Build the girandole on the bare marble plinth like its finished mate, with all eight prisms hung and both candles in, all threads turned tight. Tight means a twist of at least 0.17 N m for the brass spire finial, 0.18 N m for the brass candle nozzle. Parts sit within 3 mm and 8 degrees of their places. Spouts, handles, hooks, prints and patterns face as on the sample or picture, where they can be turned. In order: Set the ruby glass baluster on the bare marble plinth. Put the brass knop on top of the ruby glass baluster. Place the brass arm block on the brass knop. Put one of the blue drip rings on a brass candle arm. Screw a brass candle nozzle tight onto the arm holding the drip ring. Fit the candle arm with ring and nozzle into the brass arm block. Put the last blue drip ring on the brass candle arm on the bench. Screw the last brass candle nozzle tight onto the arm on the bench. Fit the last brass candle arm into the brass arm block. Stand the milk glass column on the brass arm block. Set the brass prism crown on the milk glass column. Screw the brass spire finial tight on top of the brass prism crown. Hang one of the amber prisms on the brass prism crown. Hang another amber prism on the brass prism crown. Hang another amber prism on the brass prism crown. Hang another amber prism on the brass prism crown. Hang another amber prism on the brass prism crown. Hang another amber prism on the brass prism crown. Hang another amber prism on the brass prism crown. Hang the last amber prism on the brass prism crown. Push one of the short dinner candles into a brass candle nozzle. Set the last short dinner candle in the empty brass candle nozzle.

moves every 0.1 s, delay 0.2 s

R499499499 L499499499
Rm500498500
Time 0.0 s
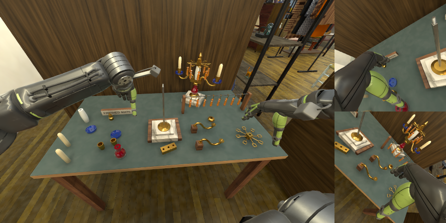C541 R575581320499600501468499595096t515488623i521606624m504606625r487607622l472604602e621587261 L462582354500600500533500406096t515512623i521394624m504394625r487393622l472396602e409547285 E481541

Ri498500500m500481499r500489501l500498501
Ri496500500m500456485r500458494l502476507
Ri495500500m502445462r502437467l506446496
Rm502459456r503449447l507439468
Ri498500500m502482469r502476456l505461455
Rr501496479l501489465
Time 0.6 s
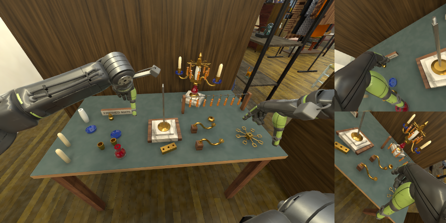C541 R575581320499600500468499595073t515488623i516605624m505548591r489543591l477550598e621587261 L462582354500600500533500406096t515512623i521394624m504394625r487393622l472396602e409547285 E481541

Rm500499493l500501483
Rr500500498
Rr500501496l501500497 L494495496
L486488492
Rr500500498 L477481488
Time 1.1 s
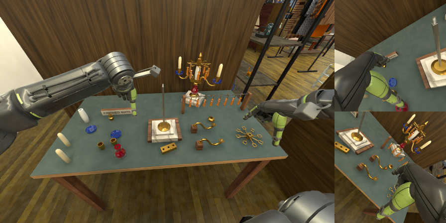C541 R575581320499600500468499595072t515488623i516605624m506543575r490539568l479539560e621587261 L461582354500600500533500406096t515512623i521394624m504394625r487393622l472396602e408546284 E481541

Rr500500499 L471476484
L466472481
L462470480
L461468480e474488476
L461468479e476487475
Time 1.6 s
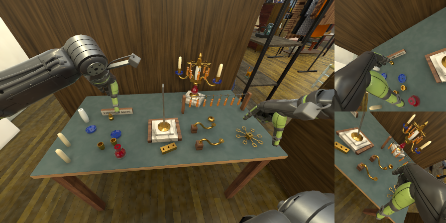C541 R575581320499600500468499595072t515488623i516605624m506543575r490540566l479539560e621587261 L445569346500600500533500406096t515512623i521394624m504394625r487393622l472396602e396542275 E481541

L463470480e479489476
L467474483e483492479
L473478486e488492483
L479482489500499500500
L487489493
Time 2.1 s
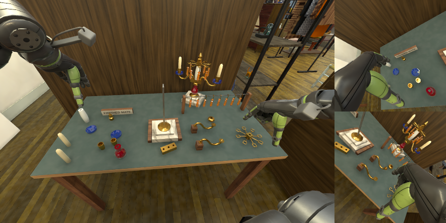C541 R575581321499600500468499595072t515488623i516605624m506543575r490540566l479539560e621587261 L427554336500600500533500406096t515512623i521394624m504394625r487393622l472396602e385537263 E481541

L494495497
L498499499
hold
hold
hold
hold
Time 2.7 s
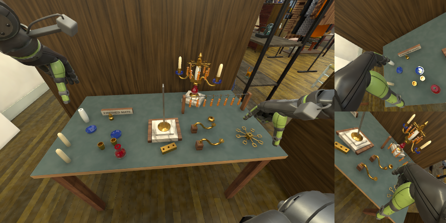C541 R575581321499600500468499595072t515488623i516605624m506543575r490540566l479539560e621587261 L424551335500600500534500406096t515512623i521394624m504394625r487393622l472396602e384536261 E481541

L499499498
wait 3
B499495499
B498484496
B495470493
B493459490
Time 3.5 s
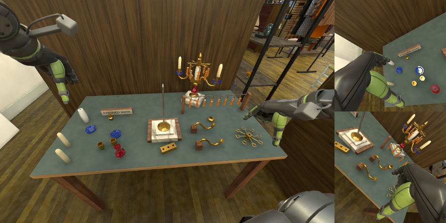C541 R576580321500600501468499595072t515488623i516605624m506543575r490540566l479539560e623587262 L424552335501600500534500406096t515512623i521394624m504394625r487393622l472396602e386536261 E481541

B493456490
B494461491
B496472493
B498488497
hold
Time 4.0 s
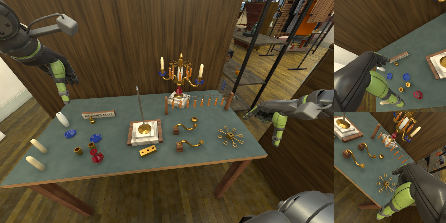C541 R575581320498600500468499595072t515488623i516605624m506543575r490540566l479539560e618587261 L423551334499600500534500406096t515512623i521394624m504394625r487393622l472396602e381536260 E481541

hold
hold
R505501501
hold
hold
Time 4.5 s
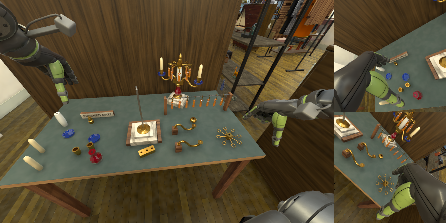C541 R576580321500600501468499595072t515488623i516605624m506543575r490540566l479539560e622587261 L424552335501600500534500406096t515512623i521394624m504394625r487393622l472396602e385536261 E481541

hold
hold
hold
hold
B500500509
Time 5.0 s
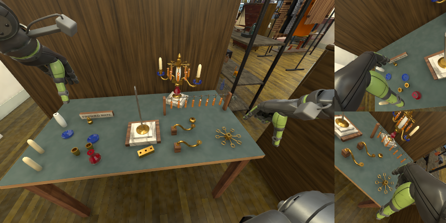C541 R575581321499600501468499595072t515488623i516605624m506543575r490540566l479539560e621587261 L424551335500600500534500406096t515512623i521394624m504394625r487393622l472396602e384536261 E481541

B500501527
B500502544
B500502554
B501502553
B501501544
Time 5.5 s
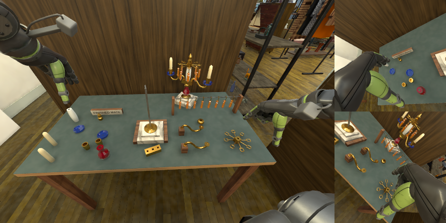C541 R575581320499600501468499595072t515488623i516605624m506543575r490540566l479539560e621587261 L423551334500600500534500406096t515512623i521394624m504394625r487393622l472396602e383536261 E481541

B500501528
hold
hold
hold
hold
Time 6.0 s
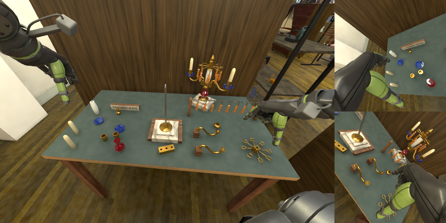C541 R576581321499600500468499595072t515488623i516605624m506543575r490540566l479539560e621587261 L424551335500600500534500406096t515512623i521394624m504394625r487393622l472396602e384536261 E481541

hold
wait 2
R497499500
R495500501500499501500
R492501503500498503500e498503504
R490501504500497504500e497505506
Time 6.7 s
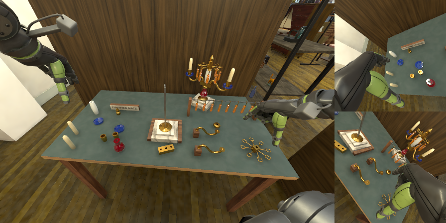C541 R575581321499600500468499595072t515488623i516605624m506543575r490540566l479539560e621587262 L424551335500600500534500406096t515512623i521394624m504394625r487393622l472396602e384536261 E481541

R487501505500497504500e497504508
R484502506500497504500e496503509
R481502507499496505500e496504511
R479502507499495506500e495505512
R477503507499495507500e495505511
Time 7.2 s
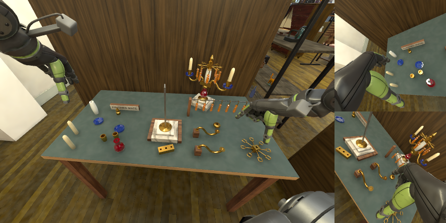C541 R568582324492600500462497593072t515488623i516605624m506543575r490540566l479539560e619589266 L424551335500600500534500406096t515512623i521394624m504394625r487393622l472396602e384536261 E481541

R474503507500494507500e494505512
R472502507500494507500e493505514
R470501507499494507500e493504516
R468501506498493508500e492503517
R466501505498493508500e492503518
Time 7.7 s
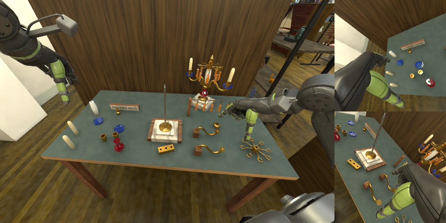C541 R554584328480598496453494588072t515488623i516605624m506543575r490540566l479539560e616591274 L424551335500600500534500406096t515512623i521394624m504394625r487393622l472396602e384536261 E481541

R466501505499493507500e492502518
R465501503499493507500e491500518
R464500502498493507500e491499519
R464500500497493506500e490498520
R465501499497493505500e490497519
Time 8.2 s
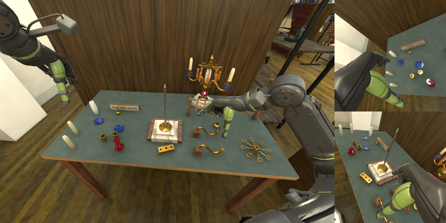C541 R535585331468594489442490581072t515488623i516605624m506543575r490540566l479539560e612590284 L424551335500600500534500406096t515512623i521394624m504394625r487393622l472396602e384536261 E481541

R465501498498493505500e491496518
R466502497498493505500e492494517
R468503496497494504500e492492517
R471503495497495503500e492491516
R473504495497495502500e493490515
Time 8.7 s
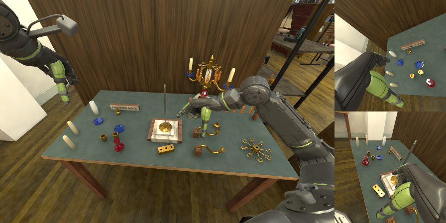C541 R516587330463590479433489573072t515488623i516605624m506543575r490540566l479539560e607587294 L424552334500600500534500406096t515512623i521394624m504394625r487393622l472396602e384536261 E481541

R475505495497496502500e493489514
R477506494497496501500e495489513
R480507494497497500500e494487513
R482506495497498500500e496487511
R485507496498498500500e497487509
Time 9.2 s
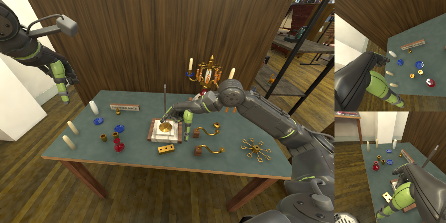C541 R502590328463588470427492567072t515488623i516605624m506543575r490540566l479539560e603581302 L424551334500600500534500406096t515512623i521394624m504394625r487393622l472396602e384536261 E481541

R487508496498498500500e496488508
R489508497498499499500e496489508
R491507498498500499500e497489507
R493507498499500499500e497489506
R495506498499500499500e499490504
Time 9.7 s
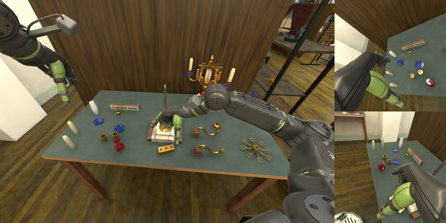C541 R495594326465587465424496565072t515488623i516605624m506543575r490540566l479539560e601574307 L424551334500600500534500406096t515512623i521394624m504394625r487393622l472396602e384536261 E481541

R496505499499500499500e498491504
R497505499499500499500e497491504
R498504499499500499500e498494503
R499503499e498495502
R499502499
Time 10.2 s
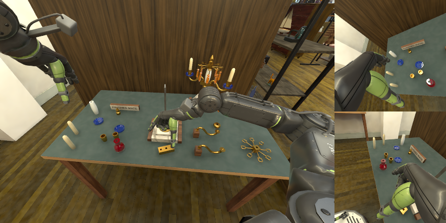C541 R492598326467586462424499565072t515488623i516605624m506543575r490540566l479539560e600569309 L424551334500600500534500406096t515512623i521394624m504394625r487393622l472396602e384536261 E481541

hold
R500500499500500499500
hold
hold
hold
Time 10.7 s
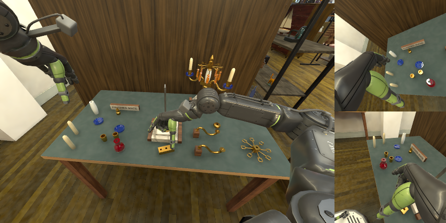C541 R492599326467587462424500565072t515488623i516605624m506543575r490540566l479539560e600568309 L424551334500600500534500406096t515512623i521394624m504394625r487393622l472396602e384536261 E481541

hold
hold
R499498498
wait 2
R499499499500501500500t500501500i500499500
R493501501500506500500t500512501i500489501
R485505504500511500500t500512501i500488501
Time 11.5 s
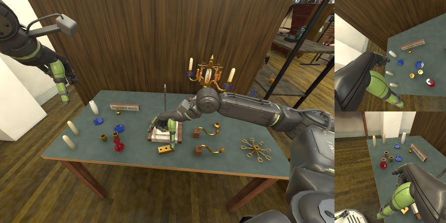C541 R492599326467587462425500566071t515488623i516605624m506543575r490540566l479539560e600568310 L424551334500600500534500406096t515512623i521394624m504394625r487393622l472396602e384536261 E481541

R478508507500515501500t500515501i500485501
R473509509500519501500t500513500i500486500
R468510510500522501500t500513500i500487500
R465511510500524501500t500513500i500488500
R464511511500525501500t500505500i500496500
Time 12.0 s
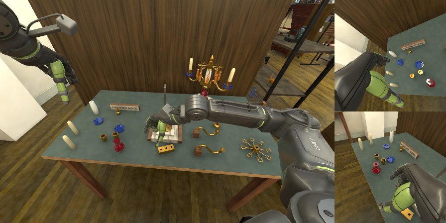C541 R479603331456586473447500585039t515509624i516583625m506543575r490540566l479539560e589574316 L424551334500600500534500406096t515512623i521394624m504394625r487393622l472396602e384536261 E481541

R464511511500526501500t501516498i501484498m500500497r500501498l500500498e450518515
R464512511500526501500t500502500i500497500m500500499r500501500l500500499e446517512
R464513510501525501500t500502500i499499500l500500501
R466514509501522501500m500500502r500500501l500500501
R470513508501518500500m500500501
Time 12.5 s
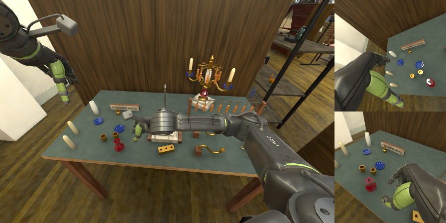C541 R459610338447585495491500600023t515520624i516572625m506543573r490541566l479539559e562584323 L424552334500600500534500406096t515512623i521394624m504394625r487393622l472396602e384536260 E481541

R477515505500511500500
R484515502500505500500
R492509501
hold
R501499499
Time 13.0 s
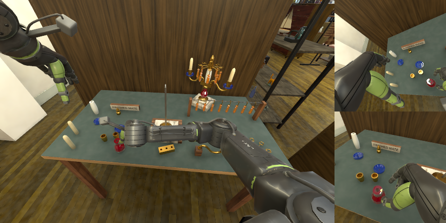C541 R447618341447585506510500600024t515519624i515574625m506543574r490541566l479539560e546590322 L424551334500600500534500406096t515512623i521394624m504394625r487393622l472396602e384536260 E481541

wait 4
R502499500
hold
hold
hold
R495504499
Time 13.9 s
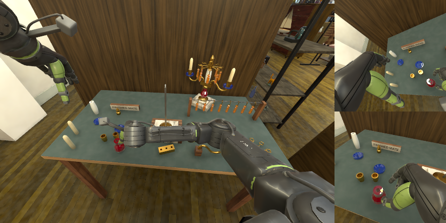C541 R447618341447585505510500600024t515519624i515574625m506543574r490541566l479539560e546590322 L424551334500600500534500406096t515512623i521394624m504394625r487393622l472396602e384536260 E481541

R488510499e490502499
R486515499
R488515500
R490514500
R493512500
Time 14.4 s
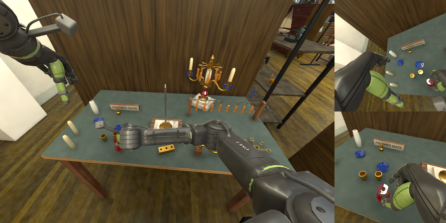C541 R442624341447585505510500600024t515519624i515574625m506543574r490541566l479539560e541592320 L424551334501600500534500406096t515512623i521394624m504394625r487393622l472396602e384536260 E481541

R496506500
R500501500
hold
R501499499
Rt500505500i500496500
hold
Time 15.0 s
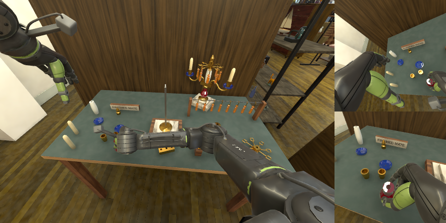C541 R440627341447585505510500600024t515519624i515574625m506543574r490541566l479539560e539593319 L424551334500600500534500406096t515512623i521394624m504394625r487393622l472396602e384536260 E481541

Ri500496500
Rt500504500i500496500
Ri500496500
Rt500504500i500496500
Rt500504500i500496500
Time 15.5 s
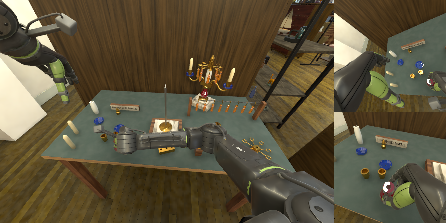C541 R440627341447585505510500600015t515526624i515569625m506543574r490541566l479539560e539593319 L424551334501600500534500406096t515512623i521394624m504394625r487393622l472396602e384536260 E481541

Rt500503499i500497499
Rt500510497i501489497m500500498r500500498l500500498
Rt501517495i502483495m500500497r500500497l501500497
Rt502519494i503482494m500500497
Ri503482494m500500497r500500497l501501497
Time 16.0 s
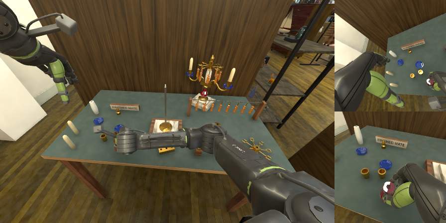C541 R440628341447585505510500600012t515528624i515566625m506543572r490541564l479539558e539593319 L424551334501600500534500406096t515512623i521394624m504394625r487393622l472396602e384536260 E481541

Rt502519494m500500497r500500497
Rm500500497l500500498
Rm500500497r500500497l500500498
hold
Rm500500497r500501497l500501498
hold
Rm500500497r500501498l500501498
hold
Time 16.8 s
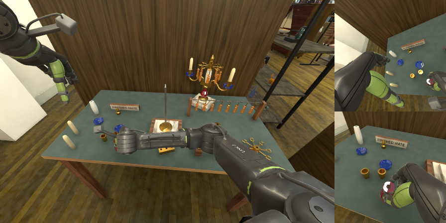C541 R440628341447585505510500600012t515528624i516566625m506543565r490541558l479541553e539593319 L424551334501600500534500406096t515512623i521394624m504394625r487393622l472396602e384536260 E481541

hold
R502485500m500501499r499501499l500501499
R504470501500499500500e502485508
R512459504500498500500e510478511
R522453508500497500500e520476512
R529448512500496500500e527474512
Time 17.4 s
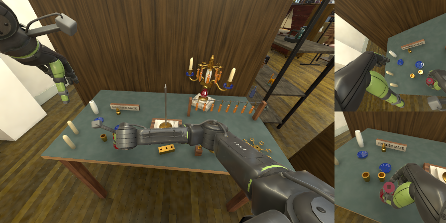C541 R442618342447585505508500600012t515528624i516566625m506544563r490542556l478542551e541588322 L424551334501600500534500406096t515512623i521394624m504394625r487393622l472396602e385536260 E481541

R532448513500495500500e530474510
R533448513500495500500e532473508
R534449513500495500500e532473505
R534449513500496500500e530473503
R533448514500497500500
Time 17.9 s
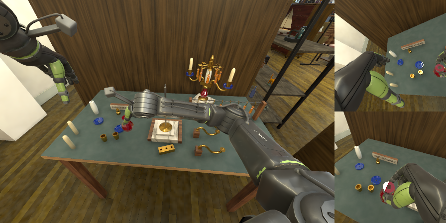C541 R458590349447585500500500600012t515528624i516566625m506544563r490542556l478542551e557574327 L424551334501600500534500406096t515512623i521394624m504394625r487393622l472396602e384536260 E481541

R533448513
R532447513
R532448513500503500500
R532449514500504500500
R534452518500501500500e516476496 Le500500500
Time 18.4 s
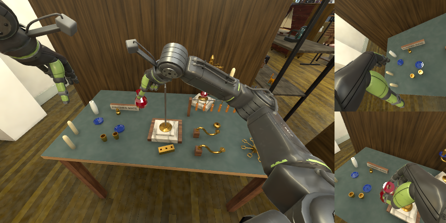C541 R476562356447585500499500600012t515528624i516566625m506544563r490542556l478542551e569560326 L424551334500600500534500406096t515512623i521394624m504394625r487393622l472396602e384536260 E481541

R536455522501497500500e519480494
R537464523500494500500e516486494
R534474522500494500500e515493494
R522496513500496500500
R509512504
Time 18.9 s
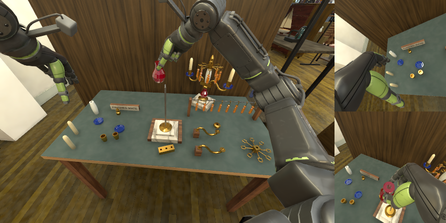C541 R495542368447585496493500600012t515528624i516566625m506544563r490542556l478542551e577551324 L424551334500600500534500406096t515512623i521394624m504394625r487393622l472396602e384535260 E481541

R501513500
R499504499501500500500
hold
hold
Rt503519495m500501500r500501499
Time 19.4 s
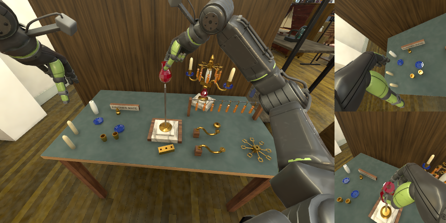C541 R497546369447585496492499600012t515528624i516566625m506544563r490542556l478542551e580554322 L424551334500600500534500406096t515512623i521394624m504394625r487393622l472396602e384535260 E481541

hold
hold
R499498498
hold
hold
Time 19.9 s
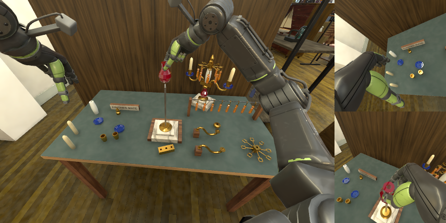C541 R497546369447585496492499600013t516528624i516566625m506545563r490543556l478542551e580554323 L424551334500600500534500406096t515512623i521394624m504394625r487393622l472396602e384535260 E481541

hold
R500499499
R500500499
R500501499499500499500
R500502499
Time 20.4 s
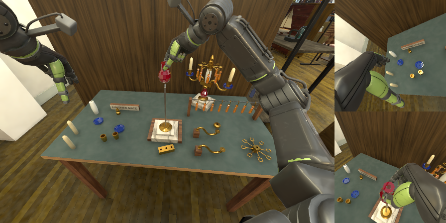C541 R497547369447585496492499600013t516528624i516566625m506545563r490543556l478542551e580554323 L424551334500600500534500406096t515512623i521394624m504394625r487393622l472396602e384535260 E481541

R500503499500499499500
R501504498
R501503498
R500503499
R500504499
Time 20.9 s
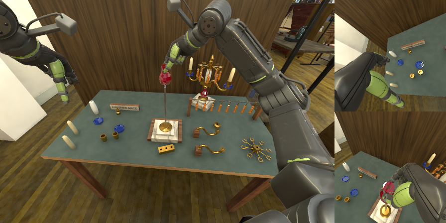C541 R497549369448585495491500600013t516528624i516566625m506545563r490543556l478542551e581555322 L424551334500600500534500406096t515512623i521394624m504394625r487393622l472396602e384535260 E481541

R500504498
R500504498
R500504499
R500504499
R500503499
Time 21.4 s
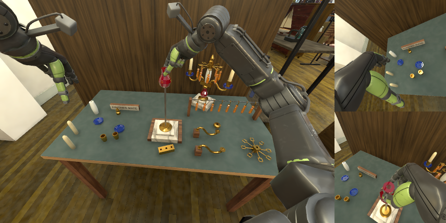C541 R497552369448585495491500600013t516528624i516566625m506545563r490543556l478542551e581557322 L424551334500600500534500406096t515512623i521394624m504394625r487393622l472396602e384535260 E481541

R500503499
R500502498
hold
hold
R500510499
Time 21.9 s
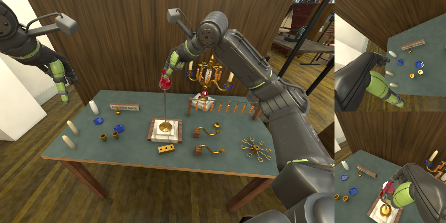C541 R497555369448585495491500600013t516528624i516566625m506545563r490543556l478542551e582558322 L424551334500600500534500406096t515512623i521394624m504394625r487393622l472396602e384535260 E481541

R500523499
R500534499
R500539499
R500543498e512519491
R500543498e511517491
